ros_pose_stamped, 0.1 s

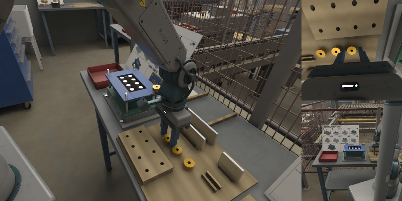R 484 -205 22, -1 0 -100, 37 93 0, 42. Base. Camera 143 -404 427, 64 51 -57, 64 -76 3
pose: {position: {x: 0.4840, y: -0.2047, z: 0.0218}, orientation: {x: -0.187, y: -0.982, z: -0.001, w: 0.003}}
gripper: {position: 0.0420}
base: {forward: 0.0000, left: 0.0000, turn_left: 0.000}

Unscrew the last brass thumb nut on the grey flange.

pose: {position: {x: 0.4874, y: -0.1990, z: 0.0478}, orientation: {x: -0.301, y: -0.954, z: -0.002, w: 0.003}}
base: {forward: 0.0001, left: 0.0000, turn_left: 0.000}
